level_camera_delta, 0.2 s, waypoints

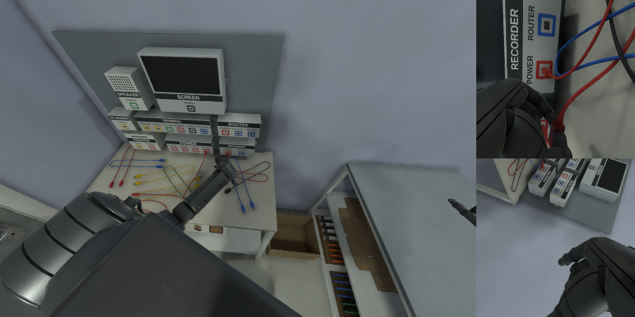R 535 345 131, 52 42 74, -82 0 57, 61, tips 13 -11 103, 13 89 104, 5 37 63, -9 34 56, -18 33 50. L -110 665 499, -60 77 22, -34 0 -94, 2, tips 15 -29 90, 15 -49 92, 6 -38 52, -9 -36 47, -18 -35 42. Base. Head 30 50. Camera 1598, 0 76 65, 100 0 0

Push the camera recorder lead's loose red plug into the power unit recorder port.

R498499500500500500499t500500500i501500500m500499500r500500500l500500500 L437445489500553500498t503476483i505523480m500500501r501501501l501501500 B500500500
